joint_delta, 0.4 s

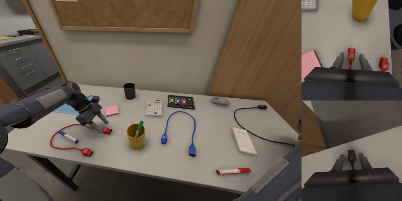R joints 39 24 -17 58 -25 72 -115, 321 -714 47, -15 -34 -93, -91 41 0, 48. L joints 10 22 5 83 5 83 -109, 460 220 46, -12 -46 -88, -97 25 0, 48. Torso joints 287. Base. Camera 59 -5 514, 79 -3 -61, -4 -100 0

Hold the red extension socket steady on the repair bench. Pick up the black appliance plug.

R498505499533496465514492 L506513498517498476492492 B500500500
